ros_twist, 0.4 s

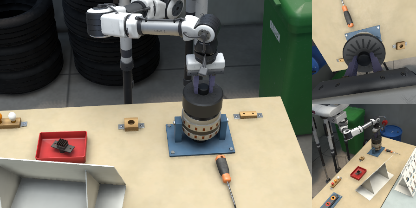R 678 77 227, 1 0 -100, 0 -100 0, 35. Base. Camera 1876 -158 1261, -74 5 -67, 8 100 0

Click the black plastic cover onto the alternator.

twist: {linear: {x: 0.000, y: 0.000, z: -0.066}, angular: {x: 0.00, y: 0.00, z: 0.00}}
gripper: {position: 0.001}
cmd_vel: {linear: {x: 0.000, y: 0.000}, angular: {z: 0.000}}
